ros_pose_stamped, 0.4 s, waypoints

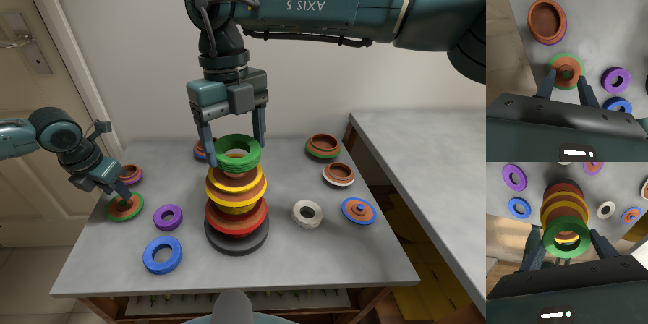R 429 -3 238, -15 -9 -98, 50 -87 0, 83. L 495 281 63, 19 -8 -98, -38 -92 0, 42. Base. Camera 113 -3 492, 74 -3 -67, -4 -100 0
right_pose: {position: {x: 0.4288, y: -0.0031, z: 0.2382}, orientation: {x: 0.962, y: 0.258, z: -0.087, w: 0.026}}
right_gripper: {position: 0.0831}
left_pose: {position: {x: 0.4954, y: 0.2811, z: 0.0629}, orientation: {x: 0.975, y: -0.194, z: 0.103, w: 0.019}}
left_gripper: {position: 0.0424}
base: {forward: 0.0000, left: 0.0000, turn_left: 0.000}

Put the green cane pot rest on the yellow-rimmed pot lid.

right_pose: {position: {x: 0.4288, y: -0.0011, z: 0.2362}, orientation: {x: 0.962, y: 0.259, z: -0.085, w: 0.025}}
right_gripper: {position: 0.0736}
left_pose: {position: {x: 0.4948, y: 0.2811, z: 0.0625}, orientation: {x: 0.975, y: -0.193, z: 0.104, w: 0.023}}
base: {forward: -0.0003, left: 0.0002, turn_left: 0.000}
